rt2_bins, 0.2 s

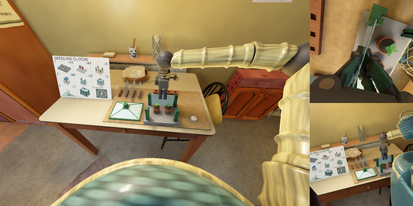R 621 2 877, -1 -1 -100, -100 0 1, 3. Camera 130 7 1320, 69 7 -72, 9 -100 0

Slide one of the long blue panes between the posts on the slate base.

0 128 129 128 128 128 128 208
